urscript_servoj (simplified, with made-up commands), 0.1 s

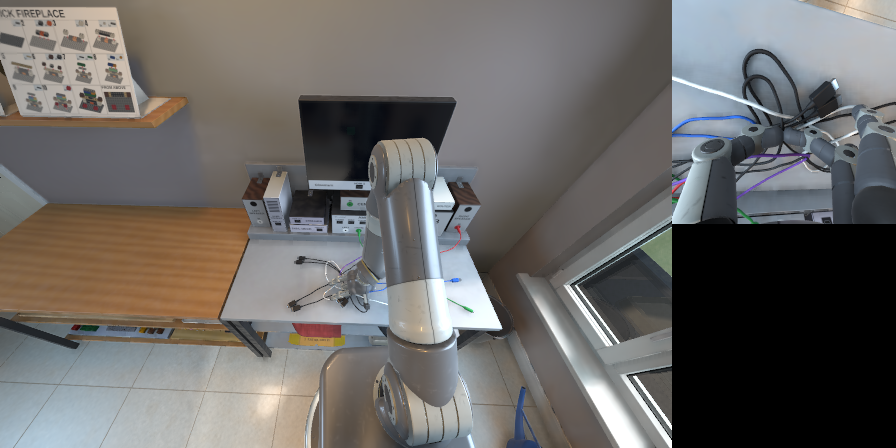R joints -5 43 -1 137 -20 -18 -60, 456 55 31, 23 11 -97, -6 99 10, 0, tips 0 -12 159, 30 97 176, 0 8 162, -30 99 175. Torso joints 812. Base. Camera 19 153 920, 68 -3 -74, -4 -100 0
servoj([-0.0855, 0.7559, -0.0171, 2.3893, -0.3409, -0.3130, -1.0461])
rq_move(255)
set_thumb([0.000, -0.012, 0.159])
set_index([0.030, 0.097, 0.176])
set_middle([0.000, 0.008, 0.162])
set_ring([-0.030, 0.099, 0.175])
set_torso([0.812])
set_base([0.000, 0.000, 0.0000])

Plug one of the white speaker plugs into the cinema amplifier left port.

servoj([-0.0762, 0.7565, -0.0115, 2.3892, -0.3465, -0.3143, -1.0450])
set_thumb([0.000, -0.002, 0.152])
set_index([0.030, 0.096, 0.176])
set_middle([0.000, -0.008, 0.151])
set_ring([-0.030, 0.095, 0.176])
set_base([0.000, 0.000, -0.0001])
